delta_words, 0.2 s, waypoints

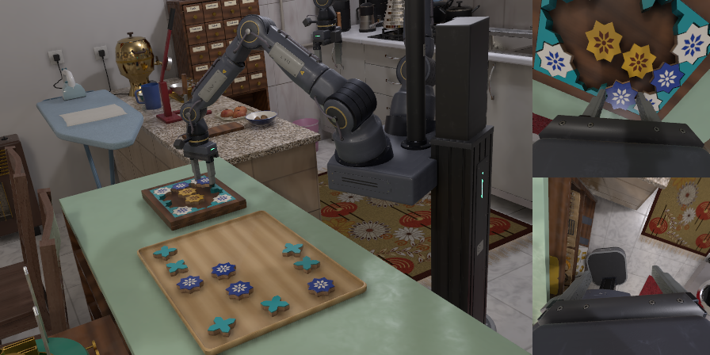R 182 377 1987, 0 100 0, 64 0 77, 110. L -266 638 1670, 0 100 0, -77 1 64, 56. Base. Camera 694, -4 36 93, 99 11 0

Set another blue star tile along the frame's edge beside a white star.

R right 0 L down 9 tipaway 0 close 3 B500500500
